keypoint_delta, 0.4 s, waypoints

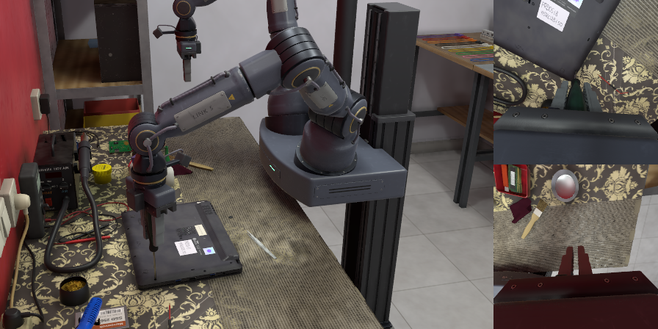R -187 515 1836, 0 100 0, -24 0 97, 8. L -185 622 1033, 0 100 1, 66 0 -75, 26. Base. Camera 747, 0 41 91, 100 -1 0

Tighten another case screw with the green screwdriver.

R501499500500501496498501504 L511479505488499528510499469 B500500500
